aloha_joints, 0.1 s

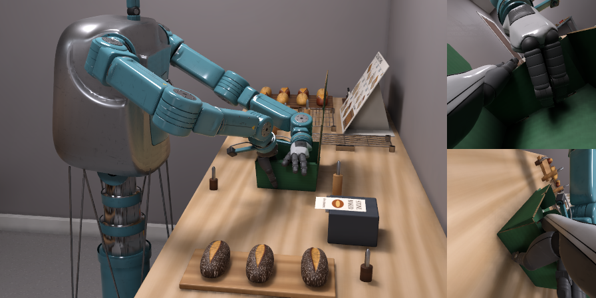R joints 76 43 -94 100 80 -35 -41, 488 -102 20, 31 0 -95, 0 100 0, 4, tips 16 40 123, 21 59 124, 4 59 124. L joints 65 -2 -69 33 124 -50 -83, 544 -116 20, -3 -48 -88, -13 87 -47, 28, tips 53 -105 73, 27 -143 97, 4 -153 102. Torso joints 317. Base. Camera 589 -1724 593, -15 95 -28, 99 15 0
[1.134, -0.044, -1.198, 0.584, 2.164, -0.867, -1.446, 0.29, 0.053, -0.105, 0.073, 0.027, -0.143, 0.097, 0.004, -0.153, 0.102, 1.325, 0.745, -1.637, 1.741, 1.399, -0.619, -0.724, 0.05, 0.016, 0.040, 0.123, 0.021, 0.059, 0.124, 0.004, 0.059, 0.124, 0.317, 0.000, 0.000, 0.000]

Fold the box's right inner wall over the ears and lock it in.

[1.104, -0.053, -1.172, 0.524, 2.171, -0.882, -1.539, 0.31, 0.054, -0.103, 0.076, 0.026, -0.143, 0.097, 0.004, -0.153, 0.102, 1.322, 0.742, -1.638, 1.730, 1.407, -0.618, -0.735, 0.00, 0.016, 0.048, 0.120, 0.021, 0.055, 0.123, 0.004, 0.054, 0.122, 0.316, 0.000, 0.000, 0.000]
